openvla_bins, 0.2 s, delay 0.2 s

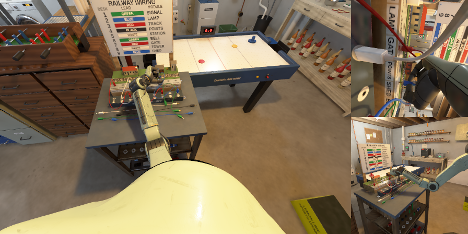R -95 -270 897, 73 -10 68, -47 -79 39, 0, tips 22 42 129, 25 67 132, 8 55 75, -13 52 67. Base. Camera 668, 0 -58 -81

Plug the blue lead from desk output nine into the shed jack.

128 128 128 128 128 128 0 128 131 126 129 125 126 128 128 128 128 128 128 128 128 128
